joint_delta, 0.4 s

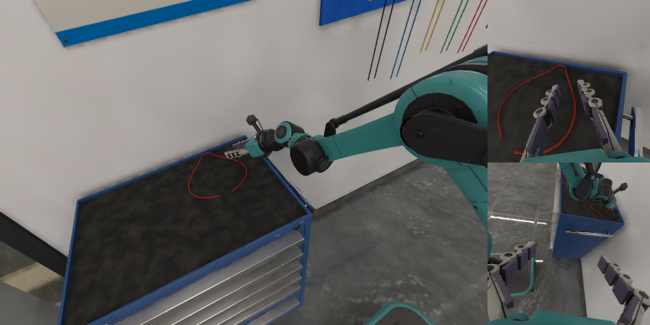R joints 21 2 123 49 91 83, 460 -137 1168, 26 71 -65, 96 -28 8, 116. L joints -4 52 134 139 -42 49, 841 239 1018, 77 40 -50, 45 -89 -1, 36. Torso joints 216. Camera 229 459 1540, 69 -28 -67, -49 -86 -14

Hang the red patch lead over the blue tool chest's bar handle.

R501499500500501499500 L507544494525497482500
